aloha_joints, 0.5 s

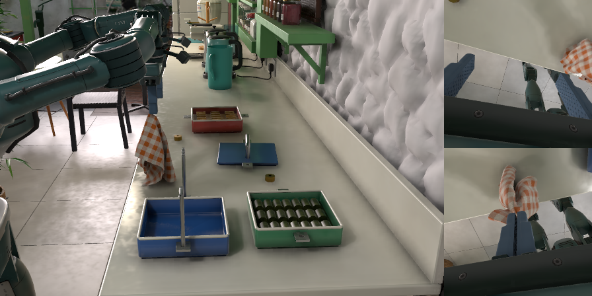R joints 105 -2 -87 74 -76 96 -92, 430 91 212, 0 0 -100, -17 -98 0, 1. L joints 107 55 -91 96 -79 102 -144, 466 291 216, 0 0 -100, -11 -99 0, 110. Torso joints 506. Base. Camera 329 -1102 534, 21 92 -34, 97 -23 0
[1.869, 0.963, -1.584, 1.677, -1.377, 1.779, -2.517, 1.00, 1.834, -0.043, -1.517, 1.295, -1.329, 1.682, -1.608, 0.01, 0.506, 0.000, 0.000, 0.000]

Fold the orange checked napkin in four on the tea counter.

[1.835, 0.928, -1.541, 1.691, -1.293, 1.765, -2.645, 1.00, 1.714, -0.060, -1.604, 1.110, -1.432, 1.589, -1.796, 0.00, 0.506, 0.000, 0.000, 0.000]
